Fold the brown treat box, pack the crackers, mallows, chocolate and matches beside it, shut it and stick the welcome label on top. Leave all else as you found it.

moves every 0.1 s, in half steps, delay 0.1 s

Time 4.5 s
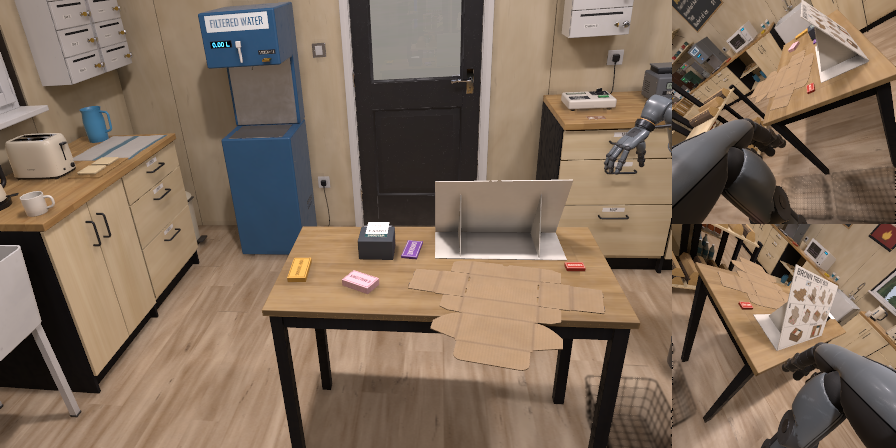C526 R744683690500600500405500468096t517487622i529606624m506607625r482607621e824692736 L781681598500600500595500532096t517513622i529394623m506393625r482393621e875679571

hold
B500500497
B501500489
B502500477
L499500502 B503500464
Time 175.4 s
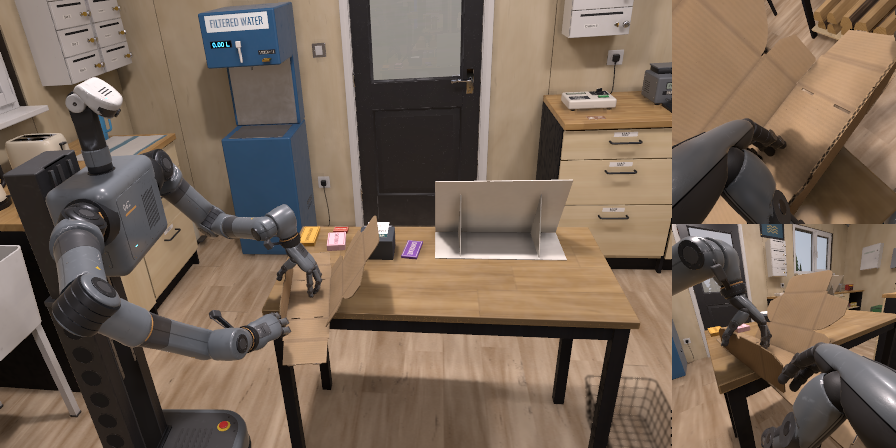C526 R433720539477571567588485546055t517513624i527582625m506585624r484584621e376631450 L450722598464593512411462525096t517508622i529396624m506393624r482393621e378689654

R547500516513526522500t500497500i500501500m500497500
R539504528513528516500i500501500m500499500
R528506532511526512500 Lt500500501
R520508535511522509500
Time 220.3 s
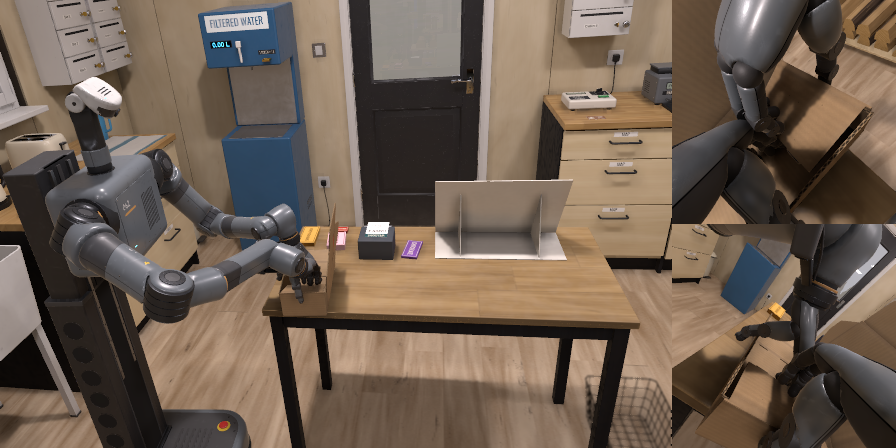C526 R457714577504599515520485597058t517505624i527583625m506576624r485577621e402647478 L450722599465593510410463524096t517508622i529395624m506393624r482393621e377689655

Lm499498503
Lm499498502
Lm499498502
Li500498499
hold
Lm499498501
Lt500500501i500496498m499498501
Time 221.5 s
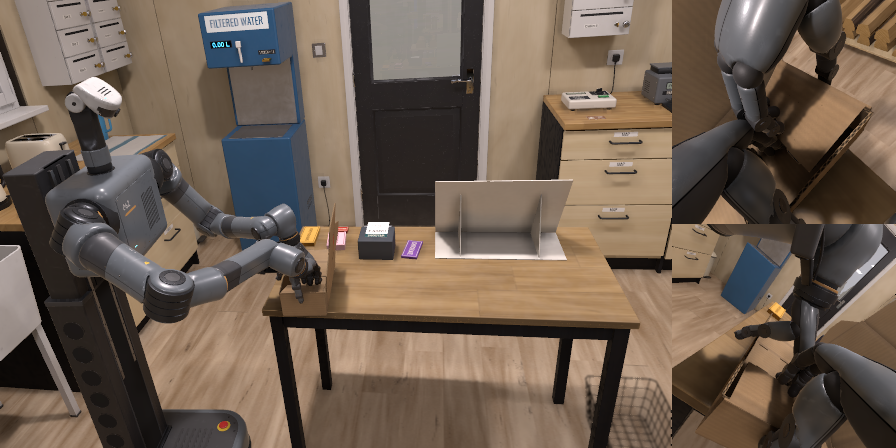C526 R457714577504599514520485597058t517505624i527583625m506576624r485577621e402647478 L450722599465593510410463524096t517510622i529396624m506393624r482393621e377689655

Lm499498502
Lm499498502
Lm499498502
Li500499499m499498502
Lm499498502
Lm499498502
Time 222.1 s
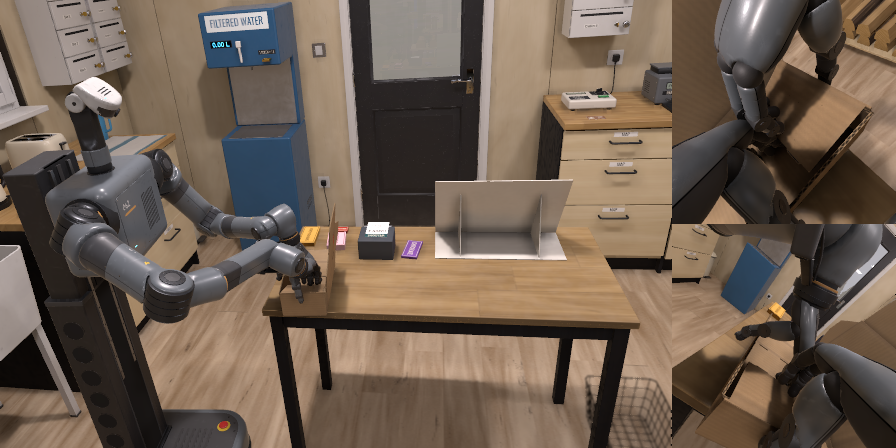C526 R457714577504599515520485597058t517505624i527583625m506576624r485577621e402647478 L450722599465593510410463524096t518509622i529393623m506393624r482393621e377689655

Rt500508500i500499500 Lm499498502
R500512513495502503500t500516499i500495500m500503500 Lm499498502
R502514510493510505500t501526497i499489499m500500499 Lm499498502
R502518507492508504500t502535494i499485498m500497499 Lm499498502
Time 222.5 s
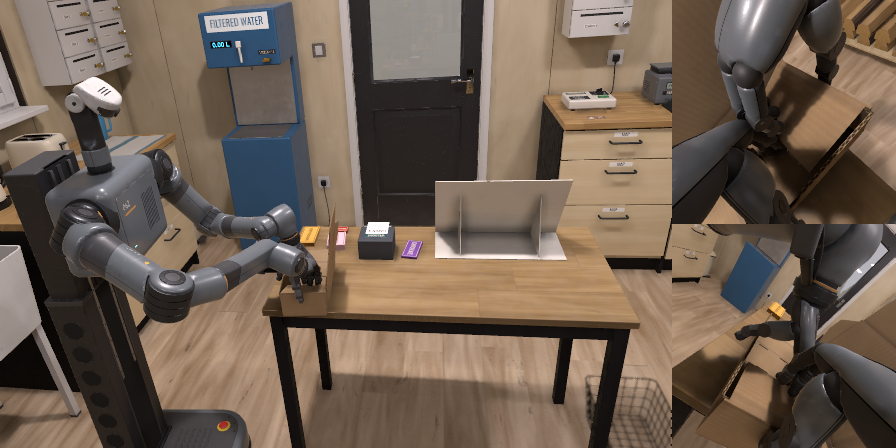C526 R457714577504599513521486597057t517506623i527582625m506576624r485577621e402647478 L450722599465593510410463524096t518509622i529395624m506393624r482393621e377689654

R501520506493502502500 Lm499498502
R499524507495498503500t503533494i499491498m500492499r500496500 Li500495498m499497502
R498526509495498503500t503532494m500495499 L492538501i500497499m499497502
R498530509496500505500 Li500498500m499497502
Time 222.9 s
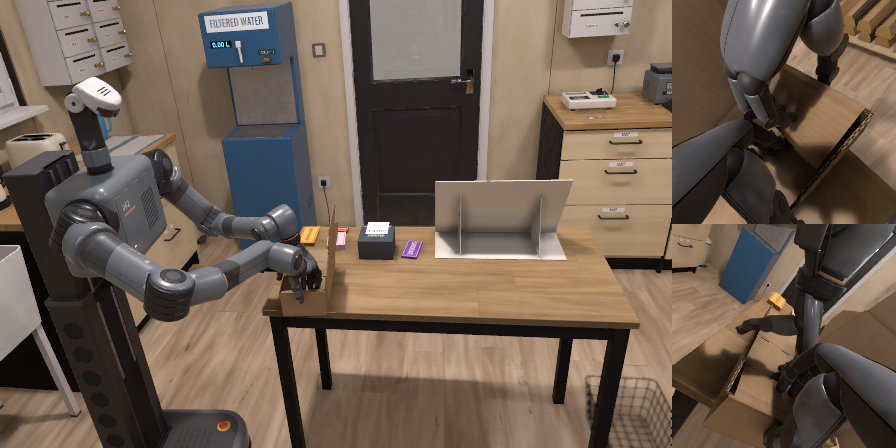C526 R457715576503600508525491596042t516513623i526569623m506575623r485577621e403646479 L450722599464593512410462524096t518509622i529395624m506393625r482393621e378689654

R497532510497500503500t503528495i500497500 Lm499497501
R497534510497500503500 Lm499496501
R495534509496498505500 Lm499496501
R495534509498498506500 Lm499495501
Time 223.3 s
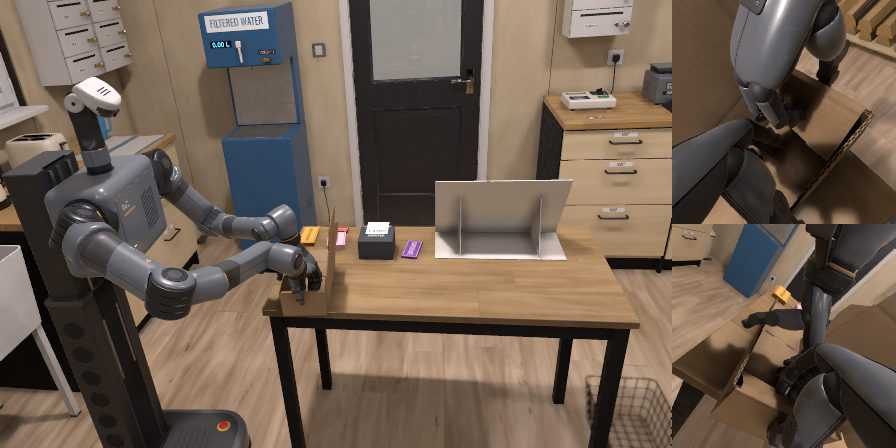C526 R457718574503600503525497597031t514520622i525564622m506571622r485574621e403646479 L450722598464593512410462523096t518509622i529394623m506394625r482393621e378689654

R495530509499500504500t505522495 Lm499495501
R495526509 Lm499495501
R495522506500500503500 Lm499495501
R495520503 Lm499494500
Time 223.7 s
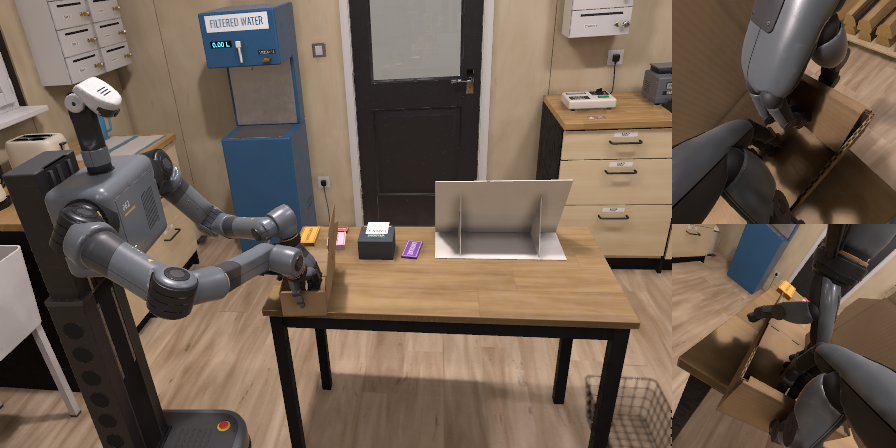C526 R456720574502600499525500597028t513523622i525564622m506571622r485574621e404647480 L450722599464593512410462524096t518509622i529394623m506394625r482393621e378689654

R495520503t506525493i499493498m500493499r500497500 Lm499494500
R495518503i499492498m500492499r501492500 Lm499494500
R496516505i499492498m500493500 Lm499494501
R496516507 Lm499494501
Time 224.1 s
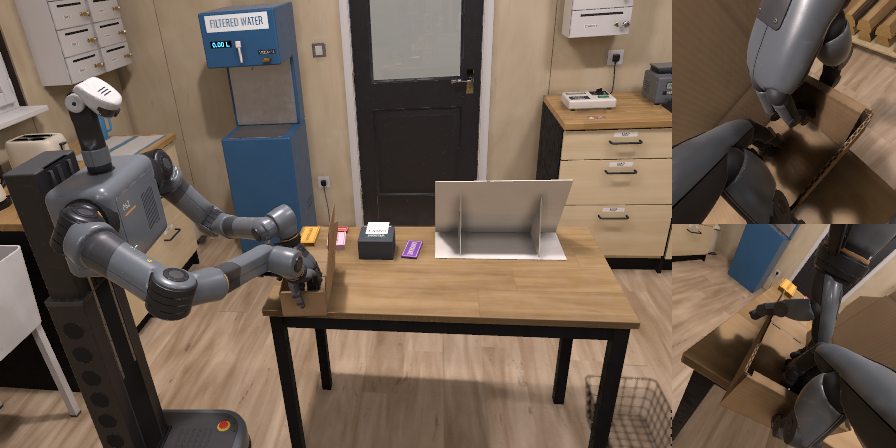C526 R456721572502600499525501597018t514530621i525562622m506566622r485571621e403647479 L450722599464593512411462524096t518509622i529394623m506394624r482393621e378689654

Rr500496499 Lt499499500m499493501
Rt505520494r500496499 Lm499493501
Lm499493501
Rm500497499 Lm499493501
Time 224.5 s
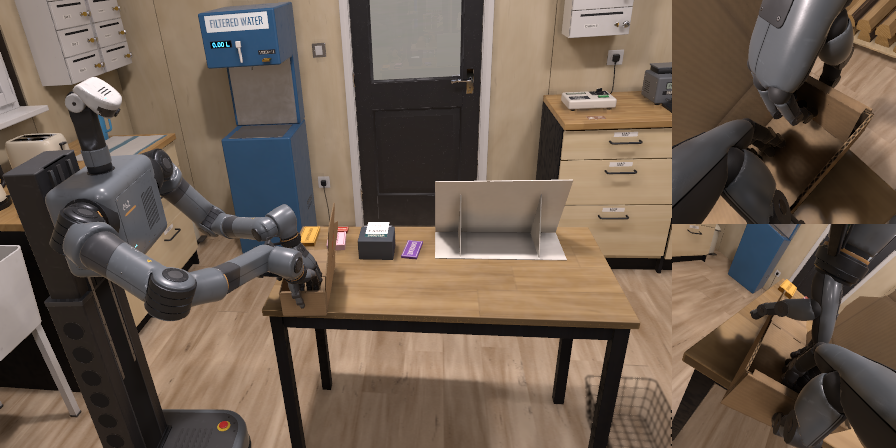C526 R456721572502600499525501597016t514530621i525561622m506565623r486567621e403647479 L450722599464592512411462524096t518509622i529394623m506394624r482393621e378689654

Lm499493501
Lm499492501
Rr500496499 Lm499492501
Lm499492500
Lm499491500
Lm499491500
Lm499491500
Lm499491500
Lm499491500
Lm499490500
Lm499490499
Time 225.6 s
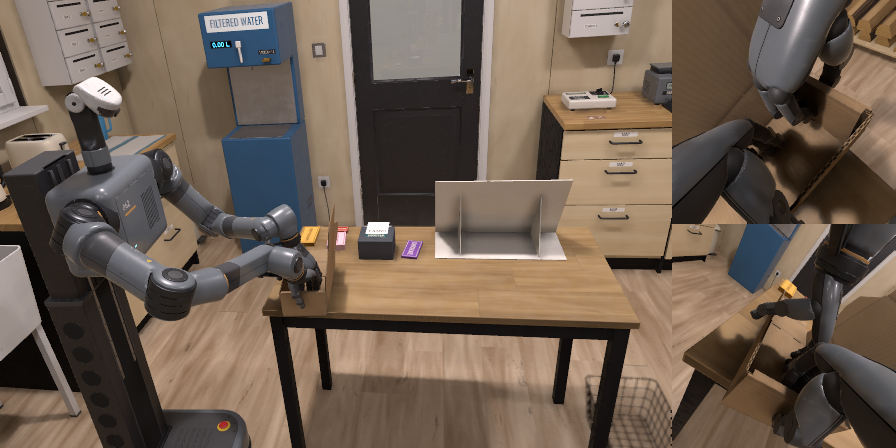C526 R456721572502600499525501597016t514530621i525561622m506564623r486567621e403647479 L450722599464593512410462524096t517508622i529394623m506394625r482393621e378689654

Lm499490499
Lm499490499
L490538502m499490500
Lm499490500
Lm499490500
Lm499490500
Rm500497499 Lm499489500
Rt504519495 Lm499489500
Lm499489499
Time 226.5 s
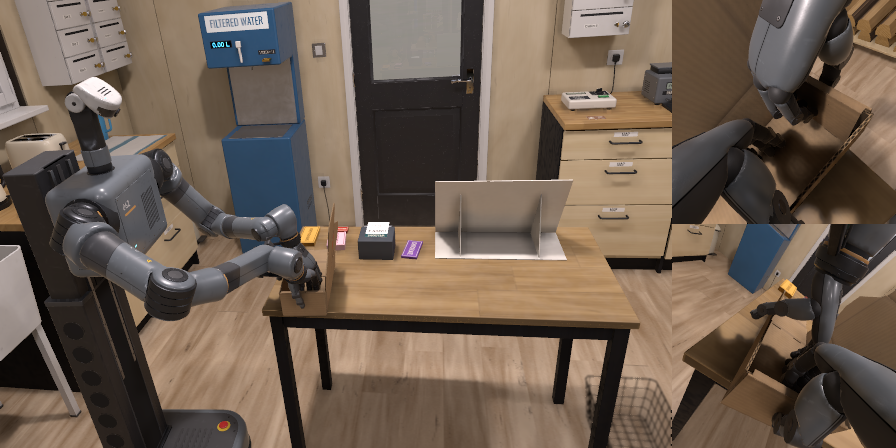C526 R456721572502600499525501597016t514530621i525561622m506564623r486567621e403647479 L450722599464593512411462524096t517508622i529394623m506393625r482393621e378689654

Lm499489499
Rt505519494 Lm499489499
Ri500496499 Lm499489499
Lm499489499
Rm500497498 Lm499489499
Lm499489499
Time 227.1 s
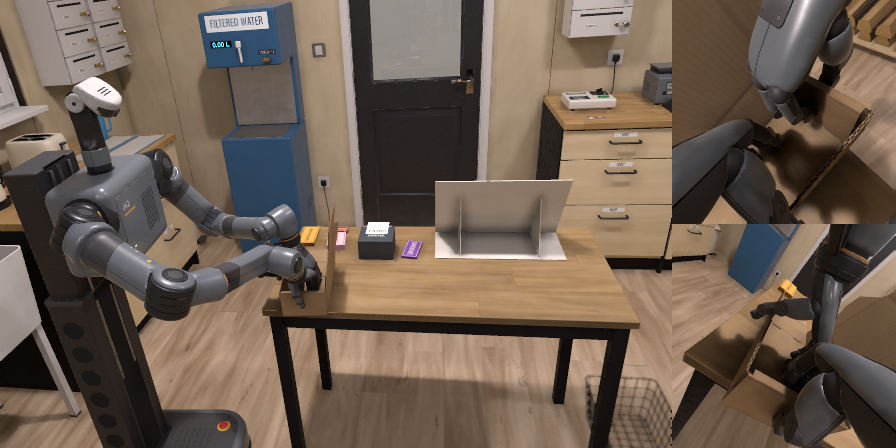C526 R456721572502600499525501597015t513530621i525560622m506564623r486567621e403647479 L450722599464593512411462524096t517508622i529394623m506393625r482393621e378689654

Lm499489499
Rm500497499 Lt500500501m499489499
Lm499488499
Lm499488499
Lm499488499
Lm499488499
R496516507510500503500 Lt500498500m499488499
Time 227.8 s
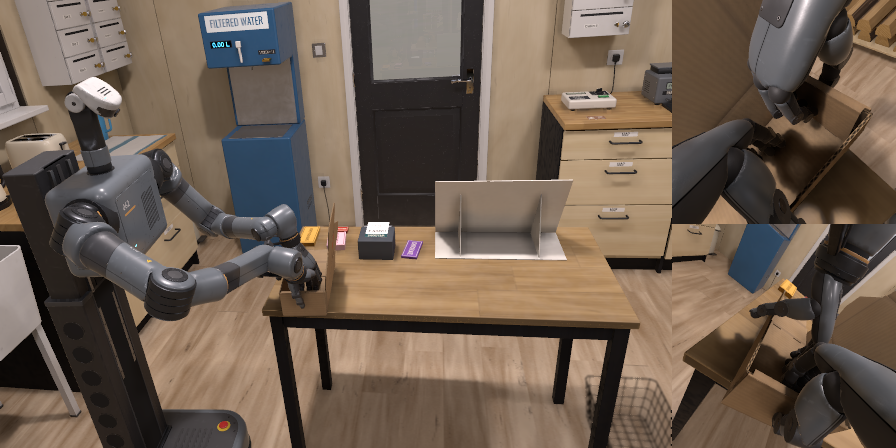C526 R456721572502600499525501597015t513531621i525560622m506564622r486567621e403647479 L450722599464592512411462524096t517510622i529394623m506393625r482393621e378689654

R496516505526500501500 Lm499488499
R496516502536500501500r500496499 Lm499488499
R496518502538500501500 Lm499488498
R498518506t505517495e483518489 Lm499488498
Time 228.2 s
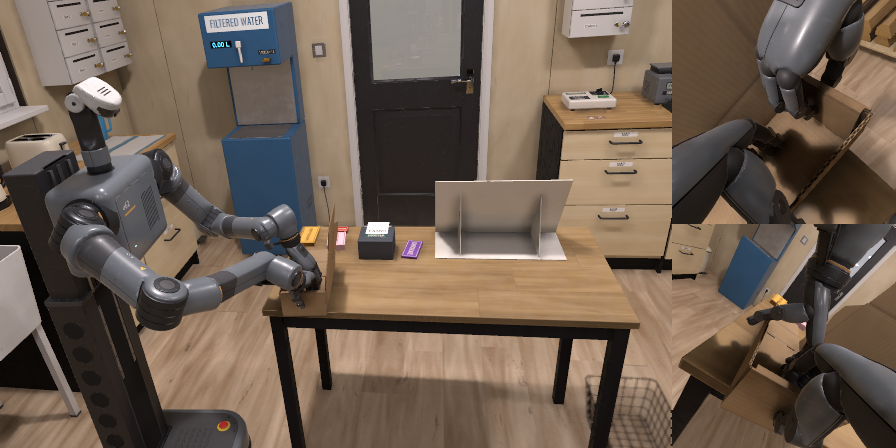C526 R455721571502599517524483596014t513532621i525560622m506564622r486566621e399649475 L450722599464593512411462524096t518509622i529394623m506393625r482393621e378689654

R498516512495500503500m500496499e512488507 Lm499488498
R499516517472500505500t506517495m500498500 Lm499488499
R499514520466500506500 Lm499488499
R499514517474502507500m500499500 Lm499488499
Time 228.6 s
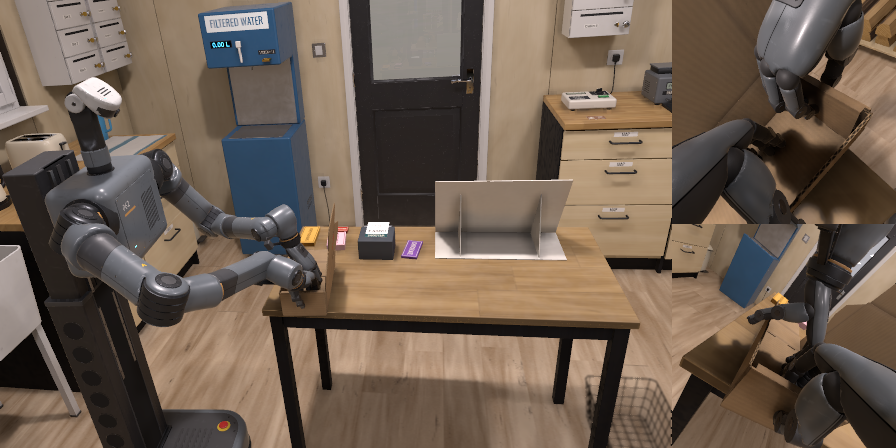C526 R455721571502599512524488596013t513532621i525560622m506563622r486566621e400647475 L450722599464592512411462523096t518509622i529394623m506393624r482393621e378689654

Rt505519494 Lm499488499
R498514512497500503500 Lm499488500
Ri500499500 Lm499488500
Rt506520493 Lm499488500
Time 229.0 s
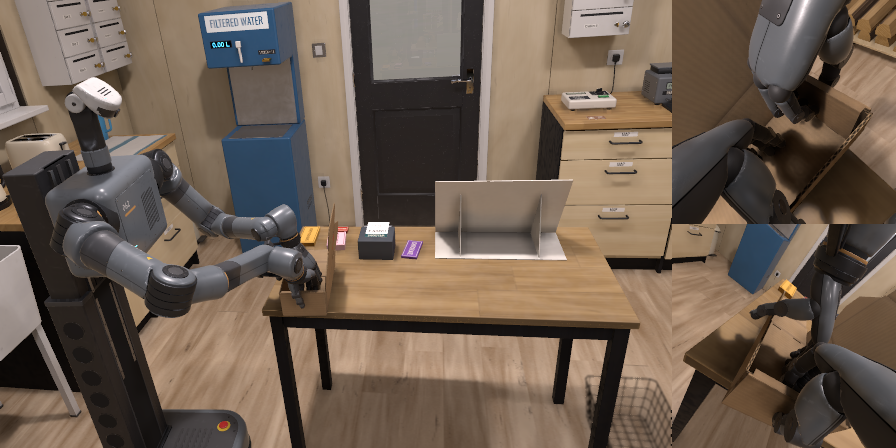C526 R456721572501600499525501597013t513531621i525559622m506563622r486565621e404645479 L450722599464592512411462524096t518509622i529394623m506393624r482393621e378689654

Lm499488499
Lm499488499
Lm499488498
Lm499488498
R498516512496500505500t505517495i501500500m500501500r500499500 Lm499488498
R497516516483500504500t504514496i500501501 Lm499488499
R497518519473500504500t504513497i500502501m500502501 Lm499488499
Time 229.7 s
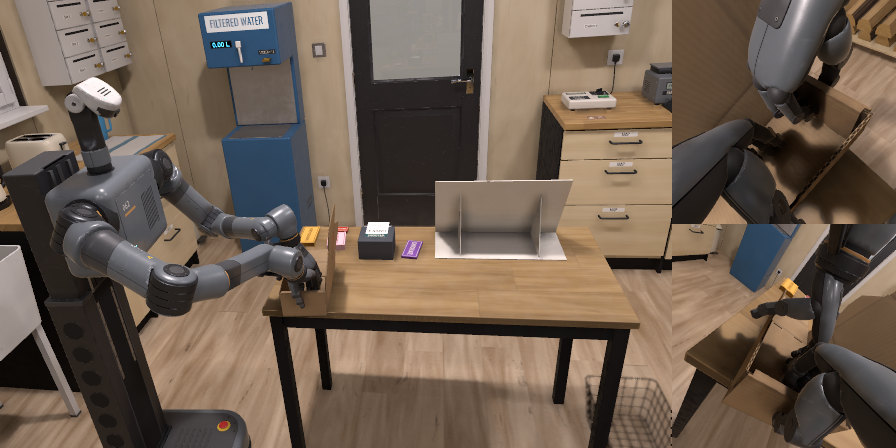C526 R456721572501600496524504597014t514531621i525559622m506563622r486565621e404644480 L450722599464592512411462524096t518509622i529394623m506393624r482393621e378689654

R497520519469502506500t504512497 Lm499488499
R499520517471502507500t505512497r500498500 Lm499488499
R498522514475500505500t505512497 Lm499488499
R497522513481500505500t505512497i500501500r500499500 Lm499488499
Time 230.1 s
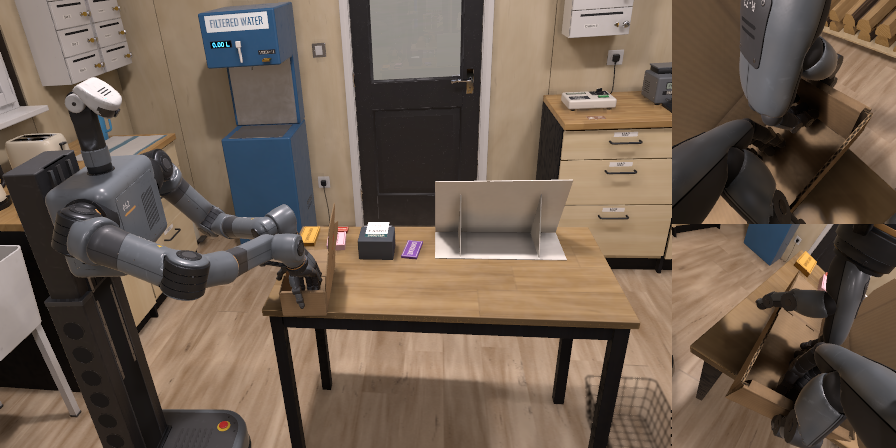C526 R456722572499596473525526593019t513528622i525561623m506565623r486564621e409642488 L450722599464592512411462524096t518509622i529394623m506393624r482393621e378689654

R498522512489500504500 Lm499488499
R497522510496500505500 Lm499488499
R497522510 Lm499488499
R497522510 Lm499488499
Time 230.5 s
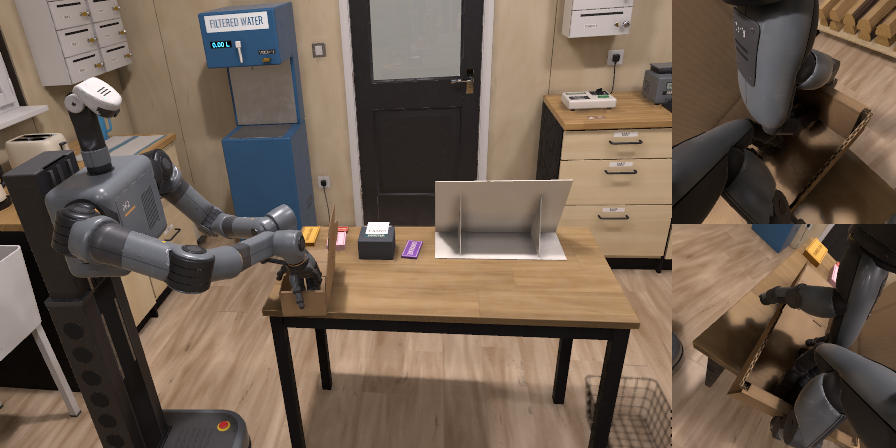C526 R456723572499594466524533591020t513526622i525562623m506565623r486565621e411641493 L450722599464592512411462524096t518509622i529394623m506393624r482393621e378689654

Lm499488499
Rt504513498 Lm499488499
Lm499488499
Lm499488499
Lm499488499
Rm500501500 Lm499488500
Lm499488500
Lm499488500
Lm499488499
Lm499488498
Lm499488498
Lm499487498
Lm499488498
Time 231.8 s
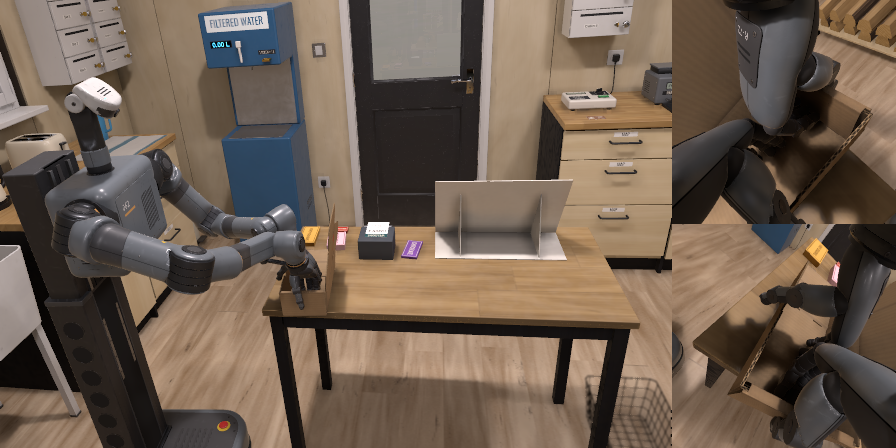C526 R456723572499594467524532591021t513526622i525562623m506566623r486565621e411641493 L450722599464593512410462524096t518509622i529394623m506393625r482393621e378689654

Lm499488498
Lm499488498
Lm499488499
Lm499488499
Lm499488499
Lm499488499
Lm499488499
Lm499488499
Lm499488499
Lm499488499
Lm499488499
Lm499488499
Lm499488499
Lm499488499
Lm499488499
Lm499488499
Lm499488499
Lm499488499
Lm499488499
Lm499488499
Lm499488499
Lm499488499
Lm499488499
Lm499488499
Lm499488499
Lm499488500
Lm499488500
Lm499488499
Lm499488499
Lm499488498
Lm499488498
Lm499488498
Lm499488498
Lt499499500m499488499
Lm499488499
Lm499488499
Lm499488499
Lm499488499
Lm499488499
Lm499488499
Lm499488499
Lt500499500m499488499
Lm499488499
Lm499488499
Lm499488499
Lm499488499
Lt501500501m499487499
Lm499487499
Lt501500500m499487498
Lt500499500m499487498
Lm499488498
Lm499488498
Lm499488498
Lm499488499
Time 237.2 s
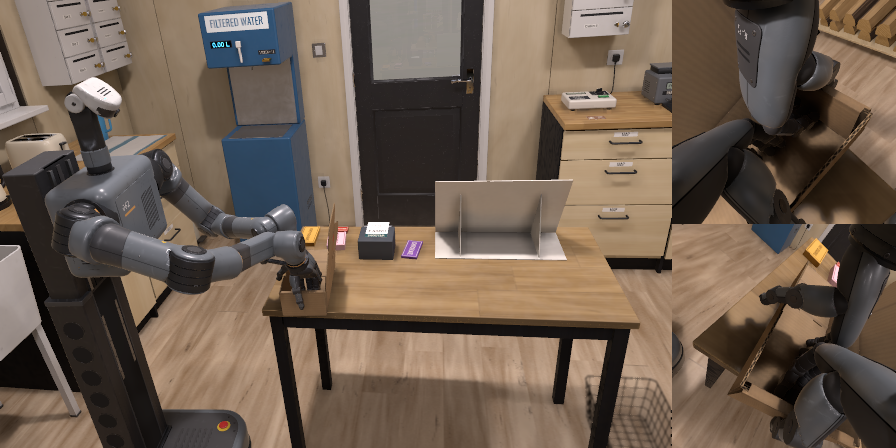C526 R456723572499594467524532591021t514526622i525562623m506566623r486565621e411641493 L450722599464592512411462524096t518509622i529394623m506393624r482393621e378689654

Lm499488499
Lm499488499
Lm499488499
Lt499499500m499488499
Lm499488499
Lm499488499
Lm499488499
Lm499488500
Lm499488500
Lm499488500
Lm499488499
Lm499487498
Lm499487498
Lm499487498
Lm499487498
Lm499487498
Lm499487498
Lm499487498
Lm499487498
Lm499488498
Lm499488498
Lm499488498
Lm499488499
Lm499488499
Lm499488499
Lm499488499
Lm499488499
Lm499488499
Lm499488499
Lm499488499
Lm499488500
Lm499488500
Lm499488500
Lt501500500m499488499
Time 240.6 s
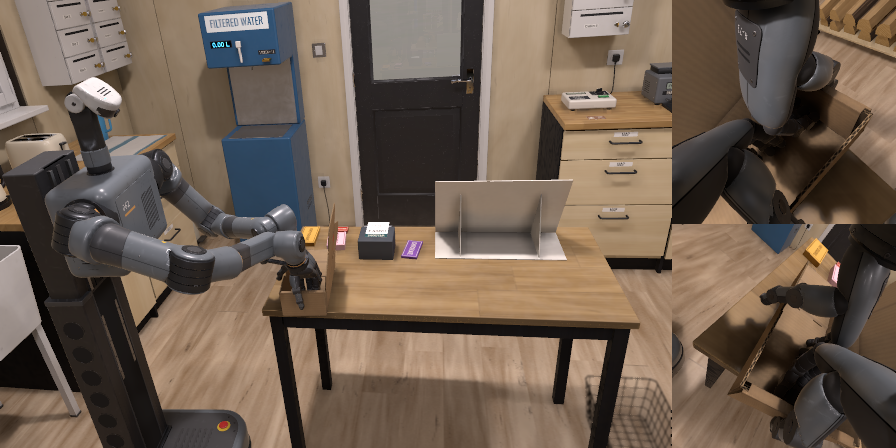C526 R456723572499594467524532591021t514526622i525562623m506566623r486565621e411641493 L450722599464593512410462524096t517508622i529394623m506393625r482393621e378689654

Lm499488499
Lm499487498
Lm499487498
Lt499500500m499487498
Lm499487498
Lt499501500m499487498
Lt499502500m499487498
Lt500501500m499487498
Lt500499500m499487498
Lt500498500m499487498
Lm499487498
Lm499487498
Lm499487498
Lm499487498
Lm499487498
Lm499487499
Lm499488499
Lm499488499
Lm499487499
Lm499487499
Lm499487499
Lm499487498
Lm499487498
Lm499487498
Lm499487498
Lm499487498
Lm499487499
Lm499487499
Lm499487499
R498516506503502503500t505520495i500497499m500498499r500498499 Lm499487498
R497512503516502500500t506524493i500495498m500497499 Lm499487498
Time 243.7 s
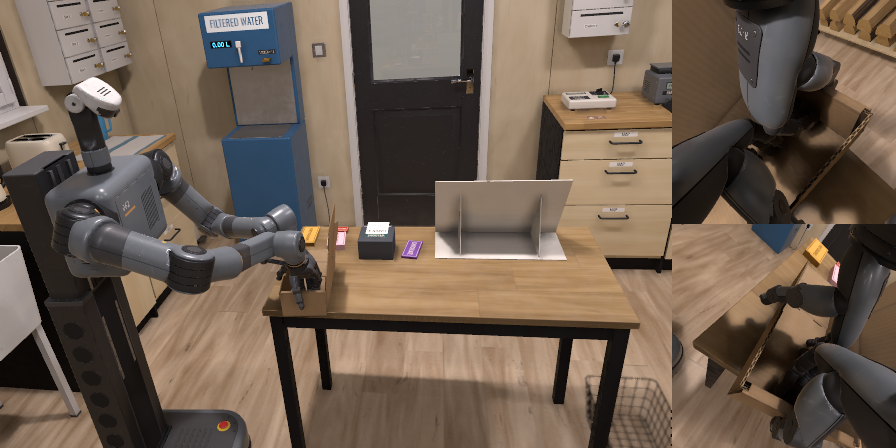C526 R456723572499594467524532592021t514526622i525562623m506566623r486565621e411641493 L450722599464592512411462524096t518509622i529394623m506393625r482393621e378689654

R498508499526500501500t506527492i499492498m500494499r500496499 Lm499487498
R498504496531500500500r500497499e477510455 Lm499487499
R498504496531500500500i499492498m500494499r500496499 Lm499487499
R498502499531500500500t505524492i499492497m500494498r500496499 Lm499487499
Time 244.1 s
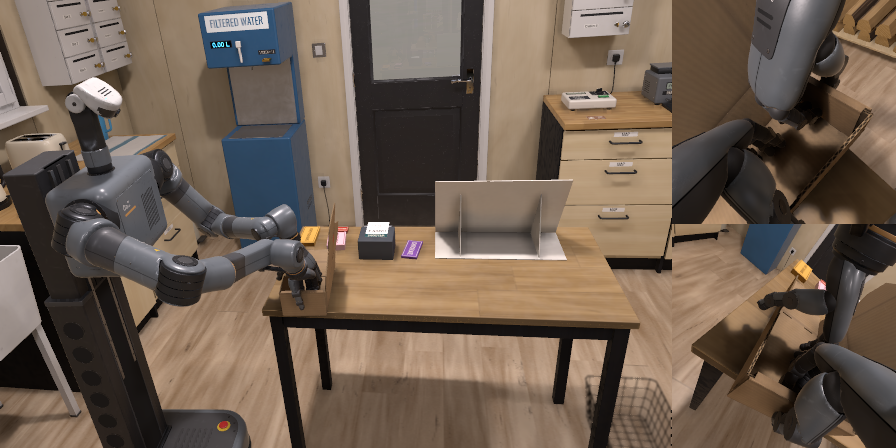C526 R455723571500599485524514596011t514533622i525558622m506562623r486564620e408643485 L450722599464592512411462524096t518509622i529394623m506393624r482393621e378689654

R500502500534500500500i499491497m500493498 Lt499499500m499487498
R500504500537500500500r500496499 Lm499486498
R500504500538500498500t504522492i499493498m500495499r500498500 Lm499486498
R500506500538502498500 Lm499486499
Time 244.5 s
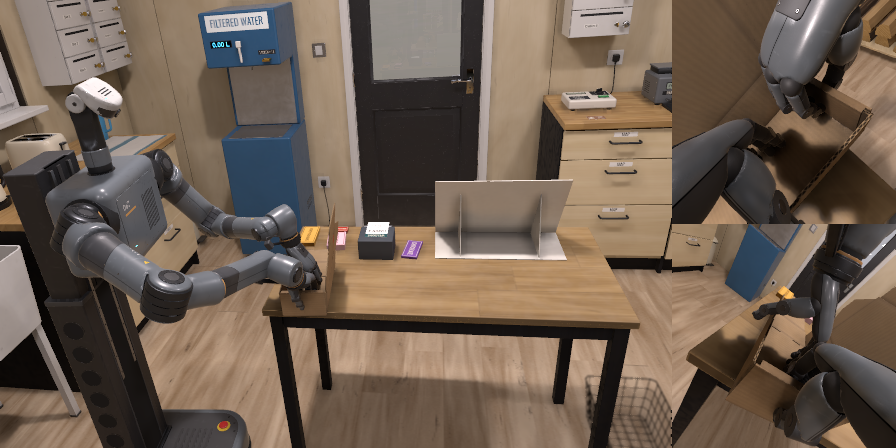C526 R455722570501600509524491597005t514536621i524555622m506559623r486562620e402646476 L450722599464592512411462524096t517508622i529394623m506393624r482393621e378689654

R500506503526502501500i499492497m500494498r500497499 Lm499486499
R502506510497500503500r500496499e507486504 Lm499486498
R503506515473500504500t505520492i499491496m500493497r500495498 Lm499486498
R502506517465500505500 Lm499486498
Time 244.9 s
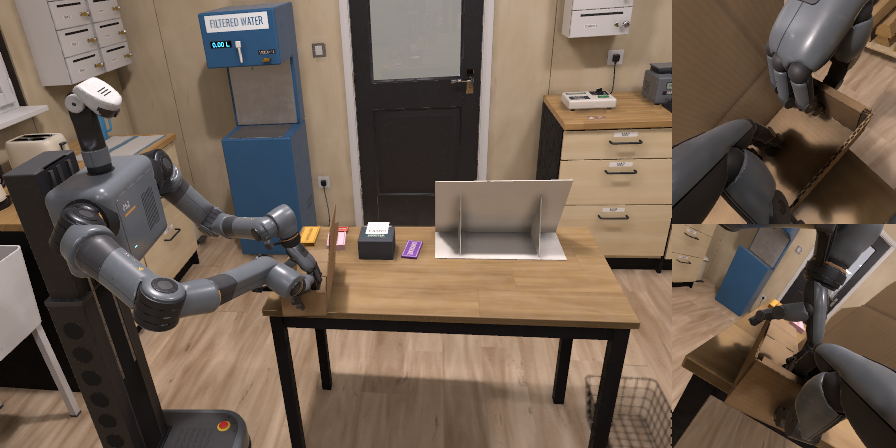C526 R455722570502599516524484596004t514537621i524556623m506559624r486563621e399648473 L450722599464592512411462524096t517508622i529394623m506393625r482393621e378689654

R501506514473502504500 Lm499486498
R501506511487502503500r500497499 Lm499486498
Rt505522491i500494497 Lm499486498
Lm499486498
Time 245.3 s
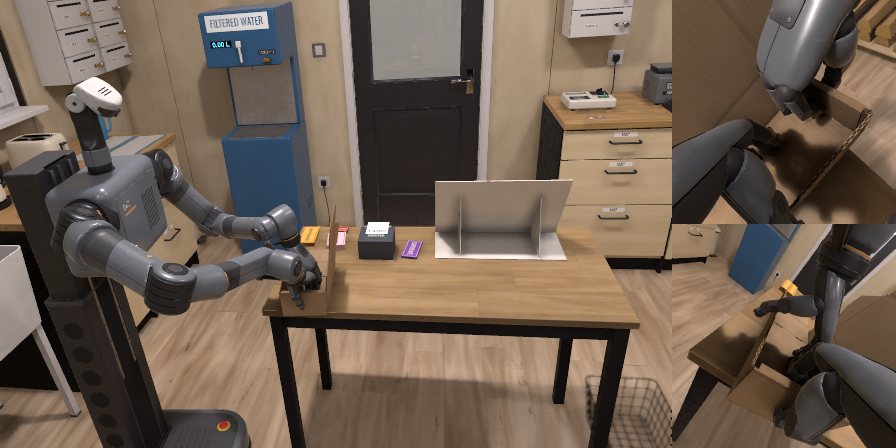C526 R455722571501600499525500597004t514535622i524554622m506558623r486561620e404643478 L450722599464593512411462524096t517508622i529394623m506393625r482393621e378689654

Lm499485498
L490538502t500500501m499485498
Lm499485498
Lm499485498
Lt500499500m499486497
R501506508497500503500t504521492i500495498m500495498 Lm499486498
R501506511486500504500t504519493m500496498r500498500 Lm499486498
R501508514475500505500i500496499 Lm499486498
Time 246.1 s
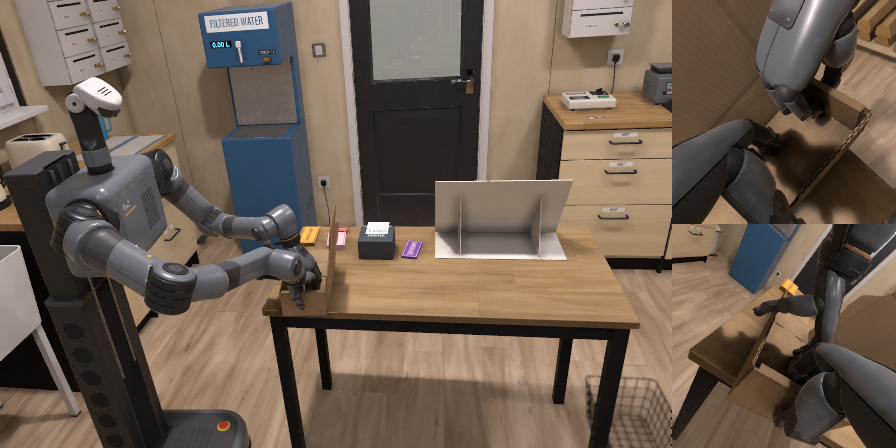C526 R455722571501600499525501597004t514535622i524555622m506558623r486561620e404643479 L450722599464592512411462524096t517509622i529394623m506393624r482393621e378689654

R501510514471502504500t504518493 Lm499486498
R501512514471502504500i500497499 Lm499486498
R501514514473500504500i500498499m500497499 Lm499486498
R500516513478500505500t504519493 Lm499486498
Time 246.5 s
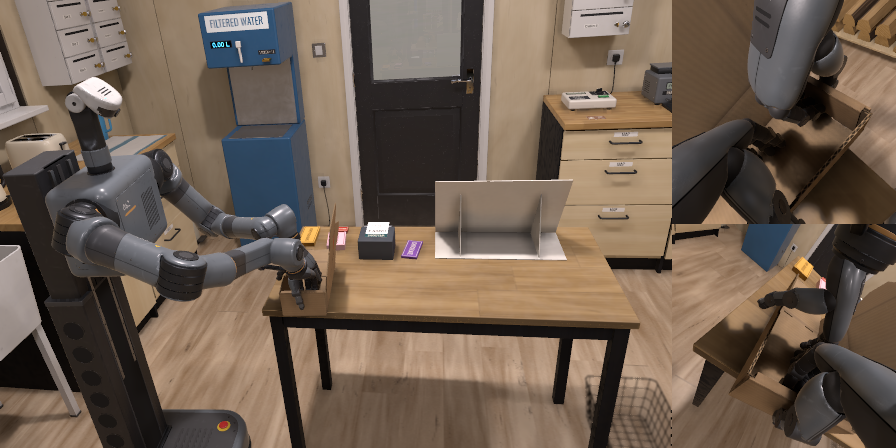C526 R455722571499597477525522594005t514534622i524554622m506557622r486560620e409640487 L450722599464592512411462524096t517509622i529394623m506393624r482393621e378689654

R499520510486500504500m500498499 Lm499486498
R499522510493500502500i500500501 Lm499486498
R499524507t505520494i500498500m500498500r500498500 Lm499487498
R499524507 Lt500502500m499487498
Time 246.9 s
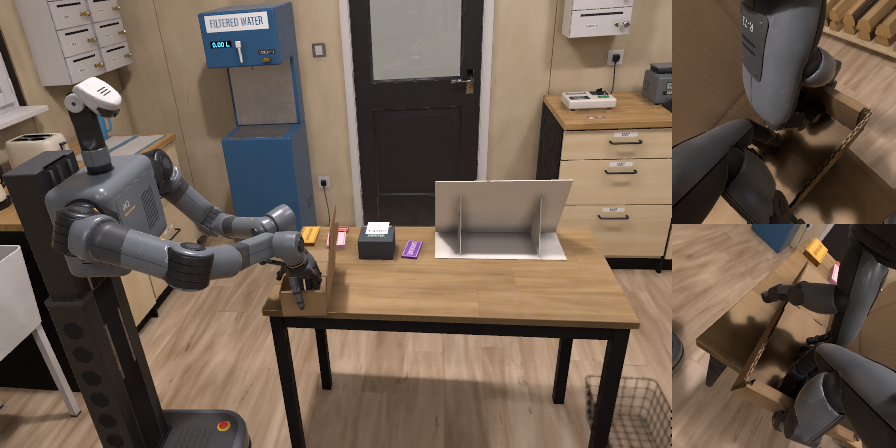C526 R455723571499594466524533591007t513532622i524553621m506557622r486560620e412639492 L450722599464592512411462524096t517509622i529394623m506392624r482393621e378689654

R499524507 Lt500504500m499487498
Ri500498499 Lm499488499
R499524507r500498499 Lm499488499
Lm499488499
Lm499488499
Rr500499500 Lm499488499
Lt499500500m499488499
Lm499489499
Lm499489499
Lt500499500m499489499
Lt500498500m499489499
Lm499489499
Lm499489499
Lt500501500m499490499
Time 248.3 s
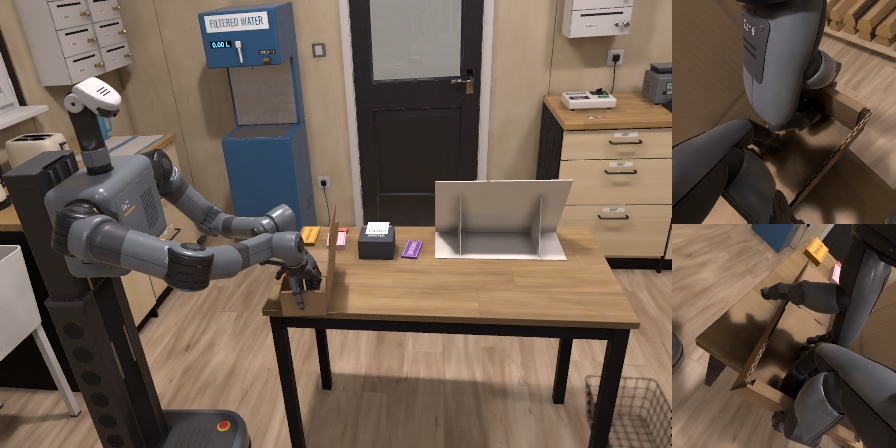C526 R455723571500594467524532591007t514532622i524553621m506557623r486559620e412639492 L450722599464593512410462523096t517512622i529394623m506392624r482393621e378689654

Lm499490499
Lm499490499
Lm499490499
Lm499490499
Lm499490499
Lm499490499
Lt500499500m499490499
Lm499491500
Lm499491500
Lm499491500
Lm499491500
Lm499491500
Lm499491500
Lm499491500
Lm499491500
Lm499491500
Lm499491500
Lm499491500
Lm499491500
Lm499491500
Lm499491500
Lm499491500
Lm499491500
Lm499491500
Lm499491500
Lm499491500
Lm499491500
Lm499491500
Lm499491500
Lm499492500
Lm499492500
Lm499492500
Lm499492500
Lm499492500
Lm499492500
Lm499492500
Lm499492500
Lm499492500
Lm499492500
Lm499492500
Lm499492500
Lm499492500
Lm499492500
Lm499492500
Lm499492500
Lm499492500
Lm499492499
Lm499492499
Lm499492500
Lm499492500
Lt500500501m499492501
L492538501m499492501
Lm499492501
Lm499492500
R499522507501502506500t505519494i500499500m500499500 Lm499492500
R499522504507502504500t505517495i500501500m500499500 Lm499492500
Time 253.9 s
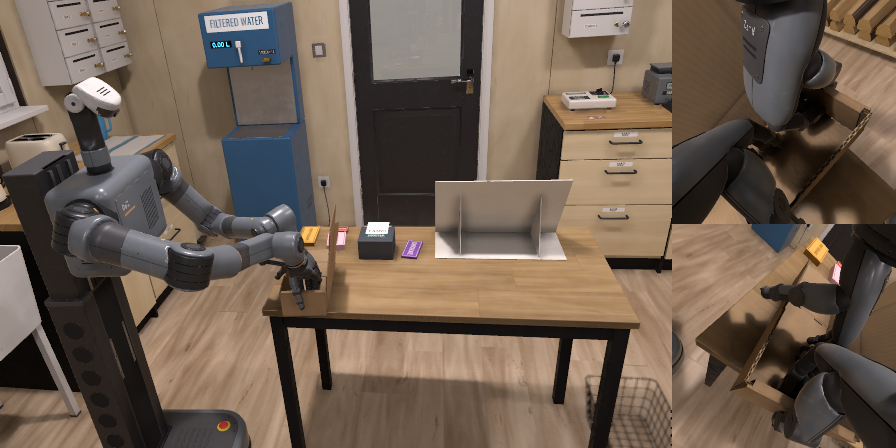C526 R455723571499594467524532591007t514532622i524553621m506557623r486559620e412639492 L450722599464593512410462523096t517514621i529394623m506393624r482393621e378689654

R499522502516500503500t504515496m500501500 Lt501498500m499493500
R500520500522500502500t504514497i500502501 Lt501497500m499493500
R501516498523502501500t504512497e481510466 Lm499492500
R498516499524500499500r500500501 Lt500496501m499492500
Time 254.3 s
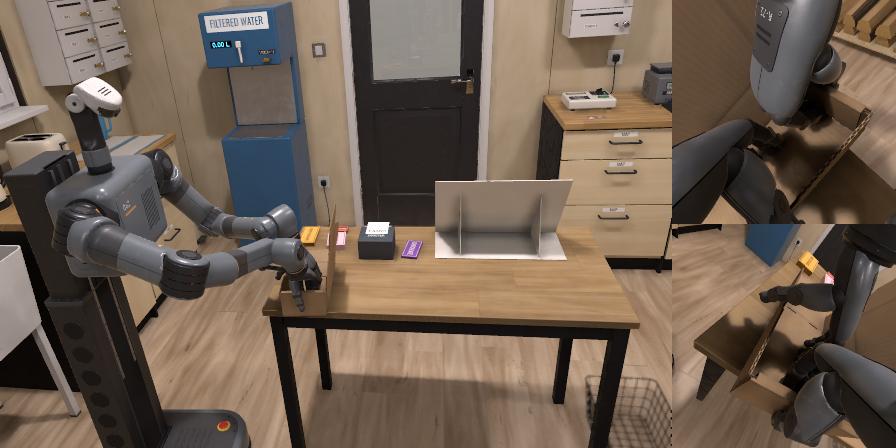C526 R455724571500598479524521595007t515532623i524555622m506558623r486559620e409641488 L450722599464593512411462524096t518512621i529394623m506393624r482393621e378689654

R498516499526500501500t503511497i500501500 Lm499492500
R500518497524502502500r500499500 Lt500496501m499492500
R501518498524500502500i500501500r500498499 Lt500496501m499492500
R500520497528500500500t503509497r500497499 Lt500496501m499492500
